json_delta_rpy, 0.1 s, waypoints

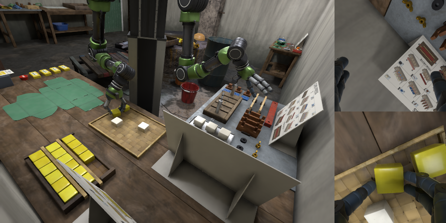R 281 -156 45, 0 0 -100, -54 84 0, 43, tips 0 -31 145, 12 29 147, -12 29 147. L 416 548 287, 61 56 -56, -77 25 -59, 126, tips 0 75 145, 12 -74 147, -12 -74 147. Base. Camera 1061 21 622, -80 12 -58, 7 99 11

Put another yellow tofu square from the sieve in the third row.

{"right": {"position": {"x": 0.0, "y": 0.0, "z": 20.0}, "grip": 0.21, "thumb": {"thumb_x": 0.0, "thumb_y": 7.8, "thumb_z": -1.3}, "index": {"index_x": 0.0, "index_y": -5.4, "index_z": -1.4}, "middle": {"middle_x": 0.0, "middle_y": -5.0, "middle_z": -1.0}}, "left": {"position": {"x": -0.2, "y": 0.2, "z": 0.2}, "rotation": {"roll": -0.2, "pitch": 0.2, "yaw": 0.0}, "index": {"index_x": 0.0, "index_y": -0.1, "index_z": 0.0}, "middle": {"middle_x": 0.0, "middle_y": -0.1, "middle_z": 0.0}}, "base": {"forward": -0.1, "left": -0.1, "turn_left": 0.0}}
